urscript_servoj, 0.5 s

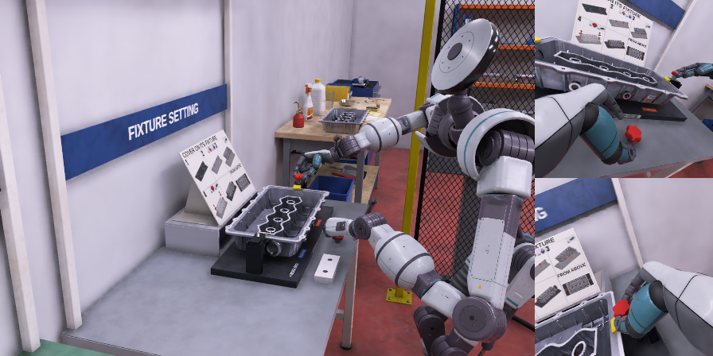R joints 129 110 -125 126 20 -25 126, 565 -530 175, 60 51 -62, 65 -76 0, 20, tips 22 30 153, 23 84 155, 9 56 79. L joints 39 30 -51 128 32 -49 63, 455 -157 62, -24 -75 -62, -95 30 1, 40, tips 21 -17 153, 22 -99 155, 9 -55 92. Torso joints 453. Base. Camera 837 1559 832, -6 -95 -30, -100 6 1
servoj([2.2468, 1.9267, -2.1817, 2.2001, 0.3448, -0.4442, 2.2021]) # right
rq_move(213) # right
set_thumb([0.022, 0.030, 0.153]) # right
set_index([0.023, 0.084, 0.155]) # right
set_middle([0.009, 0.056, 0.079]) # right
servoj([0.6787, 0.5211, -0.8828, 2.2316, 0.5662, -0.8607, 1.1054]) # left
rq_move(169) # left
set_thumb([0.021, -0.017, 0.153]) # left
set_index([0.022, -0.099, 0.155]) # left
set_middle([0.009, -0.055, 0.092]) # left
set_torso([0.453])
set_base([0.000, 0.000, 0.0000])

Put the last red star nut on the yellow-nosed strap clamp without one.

servoj([2.2480, 1.9263, -2.1838, 2.1995, 0.3438, -0.4447, 2.2038]) # right
rq_move(246) # right
set_thumb([0.022, 0.044, 0.150]) # right
set_index([0.025, 0.070, 0.151]) # right
set_middle([0.009, 0.056, 0.078]) # right
servoj([0.6696, 0.4879, -0.8967, 2.1968, 0.5475, -0.8447, 1.0986]) # left
rq_move(187) # left
set_thumb([0.021, -0.024, 0.153]) # left
set_index([0.022, -0.092, 0.155]) # left
set_middle([0.009, -0.055, 0.090]) # left
set_base([0.000, 0.000, -0.0002])
